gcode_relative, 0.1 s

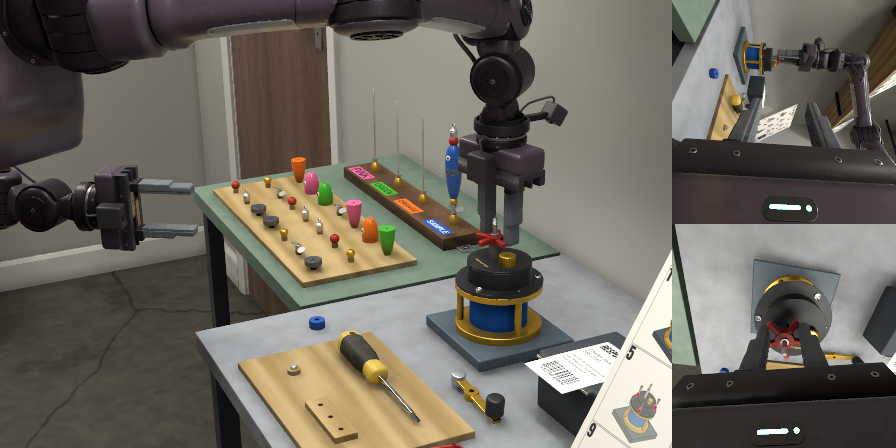R 509 -450 148, 0 1 -100, -21 -98 -1, 33. L 297 -79 160, 51 -86 0, 0 0 100, 50. Base. Camera -629 -1207 693, 69 63 -36, 67 -75 -4

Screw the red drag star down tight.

T1 G91 G1 X-0.1 Y-0.6 Z0.0 A0.3 B0.4 C-3.7 S0.0
